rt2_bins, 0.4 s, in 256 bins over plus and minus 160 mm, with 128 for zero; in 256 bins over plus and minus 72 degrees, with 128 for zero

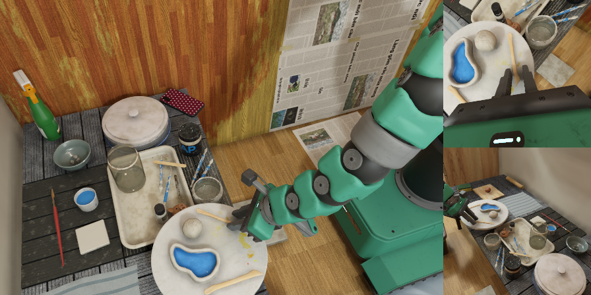R 671 47 484, 47 -39 -79, -64 -77 0, 23. Camera 819 414 1234, -19 -60 -78, -95 31 -1

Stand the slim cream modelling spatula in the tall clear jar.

0 129 128 129 128 128 128 206
